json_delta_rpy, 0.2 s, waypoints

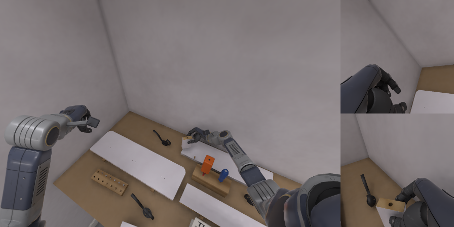R 585 -225 969, 5 66 -75, 100 -5 3, 15, tips 13 31 124, 19 60 125, 5 60 125, -10 43 56, -22 42 51. L 516 212 1287, 26 -1 -97, -97 0 -26, 10, tips 15 -29 125, 16 -64 125, 6 -44 74, -10 -41 66, -21 -39 59. Base. Camera 113 -16 1706, 69 -14 -71, -20 -98 0

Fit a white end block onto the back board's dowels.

{"right": {"position": {"x": -1.1, "y": 0.4, "z": -6.5}, "rotation": {"roll": -0.1, "pitch": 0.3, "yaw": 0.1}, "grip": 0.00, "thumb": {"thumb_x": 2.5, "thumb_y": 19.0, "thumb_z": -7.0}, "index": {"index_x": 1.0, "index_y": -12.5, "index_z": -5.0}, "middle": {"middle_x": 0.0, "middle_y": -8.0, "middle_z": -4.0}, "ring": {"ring_x": -0.1, "ring_y": 0.3, "ring_z": -0.1}, "little": {"little_x": 0.4, "little_y": 0.0, "little_z": 0.0}}, "left": {"position": {"x": 0.1, "y": 0.0, "z": 0.1}, "thumb": {"thumb_x": 0.7, "thumb_y": 0.1, "thumb_z": 0.0}, "index": {"index_x": -0.1, "index_y": 0.1, "index_z": 0.0}, "middle": {"middle_x": -0.1, "middle_y": -0.1, "middle_z": -0.2}, "ring": {"ring_x": 0.0, "ring_y": 0.2, "ring_z": -0.8}, "little": {"little_x": -0.6, "little_y": -0.4, "little_z": -0.4}}, "base": {"forward": -0.1, "left": 0.1, "turn_left": 0.0}}
